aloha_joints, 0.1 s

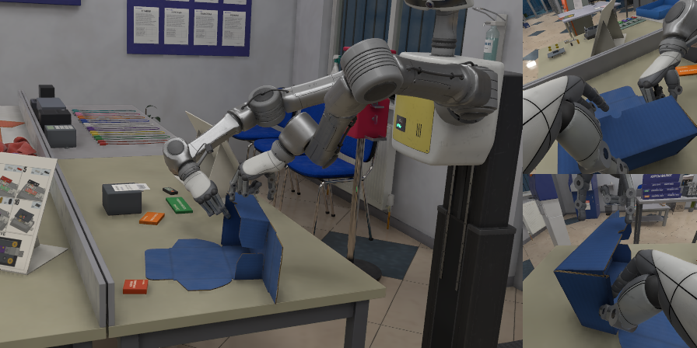R joints 68 32 -98 39 -26 82 106, 609 -120 99, -61 6 -79, 7 100 1, 0, tips 17 40 133, 18 59 134, 7 49 68, -11 47 60. L joints 94 48 -117 125 22 -48 140, 574 16 194, -5 -37 -93, -100 1 5, 58, tips 10 0 133, 16 -101 135, 7 -47 80, -11 -43 72. Torso joints 793. Base. Camera 984 1581 667, -26 -93 -25, -97 25 5
[1.634, 0.839, -2.049, 2.178, 0.379, -0.840, 2.449, 0.56, 0.010, 0.000, 0.133, 0.016, -0.101, 0.135, 0.007, -0.047, 0.080, -0.011, -0.043, 0.072, 1.189, 0.564, -1.717, 0.676, -0.452, 1.438, 1.854, 0.00, 0.017, 0.040, 0.133, 0.018, 0.059, 0.134, 0.007, 0.049, 0.068, -0.011, 0.047, 0.060, 0.793, 0.000, 0.000, 0.000]

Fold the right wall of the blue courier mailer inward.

[1.633, 0.849, -2.052, 2.180, 0.375, -0.829, 2.445, 0.56, 0.011, 0.000, 0.133, 0.016, -0.101, 0.135, 0.007, -0.047, 0.080, -0.011, -0.043, 0.071, 1.189, 0.563, -1.718, 0.675, -0.454, 1.438, 1.853, 0.00, 0.023, 0.078, 0.111, 0.026, 0.024, 0.113, 0.007, 0.049, 0.068, -0.011, 0.047, 0.060, 0.792, 0.000, 0.000, 0.000]
